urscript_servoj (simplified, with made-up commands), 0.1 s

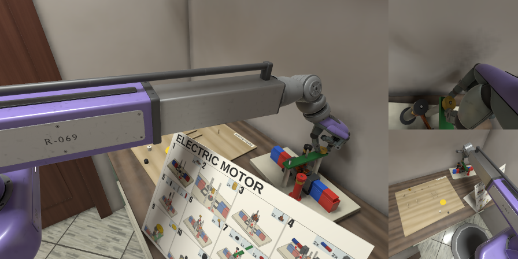R joints 8 85 263 -21 -54 36, 883 -153 134, 0 0 -100, 80 -59 0, 2, tips 10 30 121, 17 63 122, 7 32 70, -8 28 65, -17 31 57. Torso joints 696. Base. Camera 282 -422 584, 41 72 -57, 86 -51 -3
servoj([0.1369, 1.4901, 0.263, -0.3603, -0.9384, 0.6314])
rq_move(248)
set_thumb([0.010, 0.030, 0.121])
set_index([0.017, 0.063, 0.122])
set_middle([0.007, 0.032, 0.070])
set_ring([-0.008, 0.028, 0.065])
set_little([-0.017, 0.031, 0.057])
set_torso([0.696])
set_base([0.000, 0.000, 0.0000])

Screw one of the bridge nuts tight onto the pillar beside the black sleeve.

servoj([0.1414, 1.4892, 0.262, -0.3370, -0.9255, 0.5853])
rq_move(255)
set_thumb([0.024, 0.058, 0.108])
set_index([0.020, 0.036, 0.112])
set_ring([-0.008, 0.028, 0.063])
set_little([-0.016, 0.031, 0.057])
set_base([0.000, 0.000, -0.0004])
